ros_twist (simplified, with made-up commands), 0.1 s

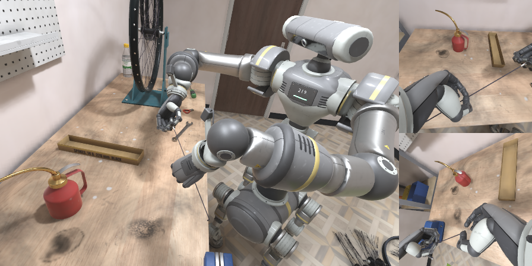R 602 -180 1086, 31 91 -28, 59 -42 -69, 4, tips 14 27 91, 15 52 92, 5 36 62, -8 33 56, -18 33 50. L 645 -54 1046, -59 -32 -74, -79 42 45, 0, tips 14 -33 90, 16 -43 91, 6 -37 57, -8 -34 51, -18 -34 47. Camera 938 215 1413, -64 -55 -54, -71 69 13

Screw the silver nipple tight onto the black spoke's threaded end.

right_twist: {linear: {x: 0.002, y: 0.000, z: 0.004}, angular: {x: -0.54, y: -1.59, z: 0.52}}
right_gripper: {position: 0.004}
right_thumb: {thumb_x: 0.000, thumb_y: 0.000, thumb_z: 0.000}
right_index: {index_x: 0.000, index_y: 0.000, index_z: 0.000}
right_middle: {middle_x: 0.000, middle_y: 0.000, middle_z: 0.000}
right_ring: {ring_x: 0.000, ring_y: 0.000, ring_z: 0.000}
right_little: {little_x: 0.000, little_y: 0.000, little_z: 0.000}
left_twist: {linear: {x: 0.000, y: 0.000, z: 0.000}, angular: {x: 0.00, y: 0.00, z: 0.00}}
left_gripper: {position: 0.000}
left_thumb: {thumb_x: 0.000, thumb_y: 0.000, thumb_z: 0.000}
left_index: {index_x: 0.000, index_y: 0.000, index_z: 0.000}
left_middle: {middle_x: 0.000, middle_y: 0.000, middle_z: 0.000}
left_ring: {ring_x: 0.000, ring_y: 0.000, ring_z: 0.000}
left_little: {little_x: 0.000, little_y: 0.000, little_z: 0.000}
